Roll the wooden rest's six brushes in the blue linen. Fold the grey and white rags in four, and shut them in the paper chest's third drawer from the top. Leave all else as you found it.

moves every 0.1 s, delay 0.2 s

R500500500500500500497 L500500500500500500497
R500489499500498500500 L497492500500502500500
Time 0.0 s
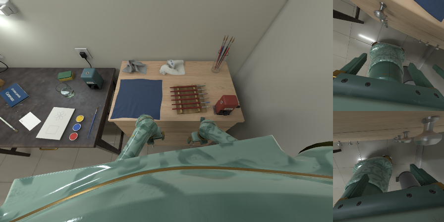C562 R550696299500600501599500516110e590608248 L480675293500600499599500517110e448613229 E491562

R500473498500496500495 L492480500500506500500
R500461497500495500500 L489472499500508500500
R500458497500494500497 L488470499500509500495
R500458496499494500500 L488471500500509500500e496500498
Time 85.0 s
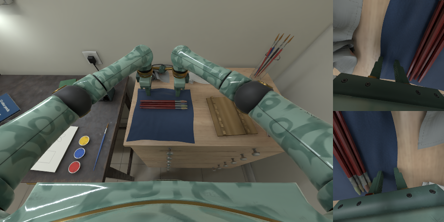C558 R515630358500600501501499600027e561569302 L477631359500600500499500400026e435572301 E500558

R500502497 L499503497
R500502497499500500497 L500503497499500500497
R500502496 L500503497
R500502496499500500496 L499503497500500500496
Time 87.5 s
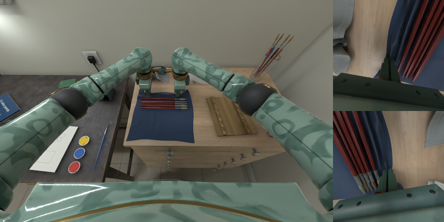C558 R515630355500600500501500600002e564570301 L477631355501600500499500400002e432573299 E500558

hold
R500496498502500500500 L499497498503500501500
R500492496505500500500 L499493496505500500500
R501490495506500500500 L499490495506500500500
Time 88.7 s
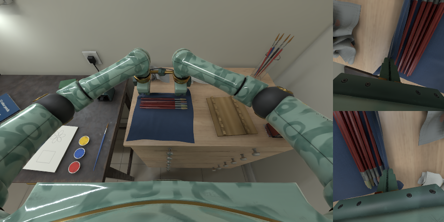C558 R515622351500598520501480598002e575572299 L477624351501598519499519402002e421576296 E500558

R501493489509500500500 L500493489509500500500
R501494489509500500500 L500495489508500500500
R501496489508500500500 L500497489508500500500
R500498488508500500500 L499498489508500501500
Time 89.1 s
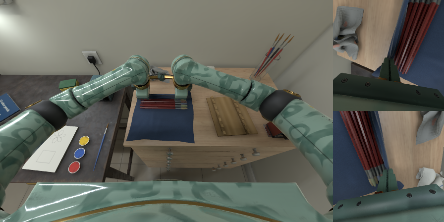C558 R515619346500595533501467595002e581573297 L477621347501594533500533406002e415578292 E500558

R500498488508500500500 L500498488508500501500
R500497488508500499500 L500497488508500500500
R500497489508500499500 L500497488508500500500
R500499489508500500500 L499499488508500500500
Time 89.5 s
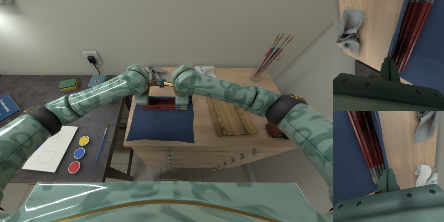C558 R515618342500590544501456590002e584575294 L477620342500590544499544410002e412580289 E500558

R500501488508500500500 L499501489508500500500
R500501488508500500500 L500502489508500500500
R500502488508500500500 L500501488508500500500
R500502489508501500500 L500501488508499500500
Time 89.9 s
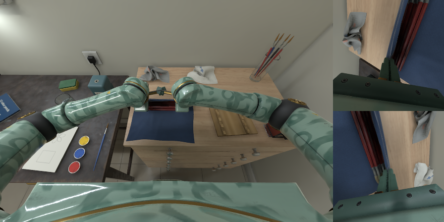C558 R515618337500584554500446584002e586577292 L477619337501584554499554416002e409583285 E500558

R501501490507501499500 L500501489507499500500
R500500493504500499500 L500501493505500500500
R500500497502500500500
hold
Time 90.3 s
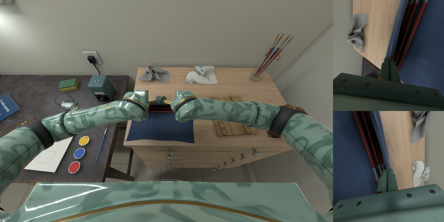C558 R515619332500578563501437578002e587581289 L477620333500578563500563422002e407586281 E500558

hold
hold
hold
R500501497503500500500 L500501496502500500500
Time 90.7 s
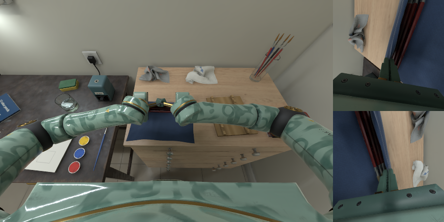C558 R515619332500577564501436577002e587581289 L477620332501577564500564423002e407587281 E500558

R500503493505500500500 L500503493505500500500
R500503491506500500500 L500504491507500500500
R500503492507500500500 L500503492507500500500
R500504492507500500500 L500504492506500500500
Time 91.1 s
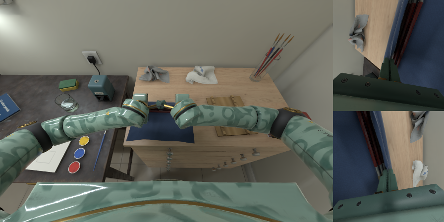C558 R515619330500575567501433575002e587583288 L477621331501575567500567425002e406587279 E500558

R500504492506500500500 L500504492506500500500
R500504492505500500500 L500505492505500500500
R500506492504500500500 L500506492504500500500
R500506492 L500507492
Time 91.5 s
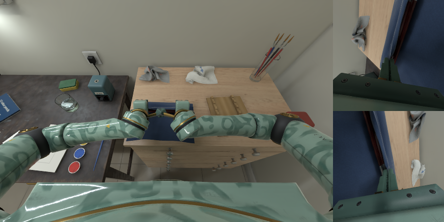C558 R515621327500568573501427568002e588585285 L477622328501568573500573432002e405590276 E500558

R500506493502500500500 L500506493502500500500
R500504495 L500504495
hold
hold
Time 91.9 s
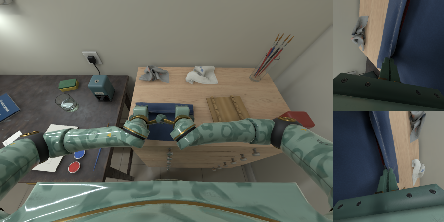C558 R515624324500565576501424565002e588588283 L477625325501565576500576435002e405592274 E500558

hold
hold
R500499500500500500510
R500499501500500499508
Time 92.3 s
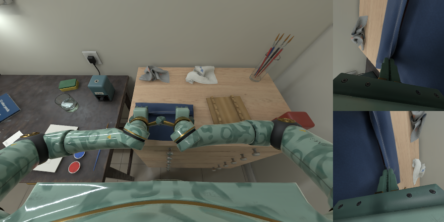C558 R515624324500565576501424565002e588588283 L477626324501565576500576435002e405592273 E500558

R500498501
R500498501500500500505
R500498501
R501497500500500500508
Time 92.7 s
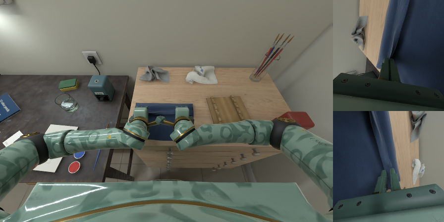C558 R515624324501565576500424565010e587588283 L477626324501565576500576435002e405592273 E500558

R500495494498500500500
R500493488496500500507
R500491484494500500500
R500492486493500500510
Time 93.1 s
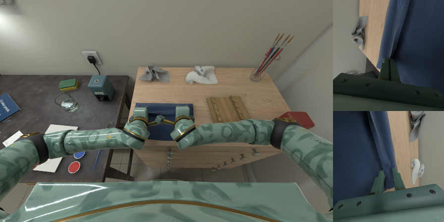C558 R515622324500565576500424565023e588588283 L477626324501565576500576435002e405592273 E500558

R499494495489500500500e496499503
R498497504485500500509e495493509
R498498509483500500500e495490512
R498498509482500500509
